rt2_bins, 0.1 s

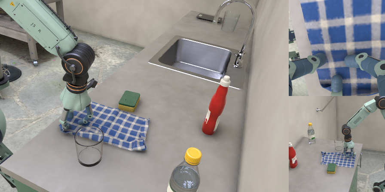R 346 136 926, -17 3 -98, 83 -54 -16, 32, tips 0 -26 147, 19 11 145, -21 12 146. Camera 759 -344 1469, -28 78 -56, 91 40 11

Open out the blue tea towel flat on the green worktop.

0 128 128 128 129 126 128 170 128 128 128 129 129 128 128 128 128
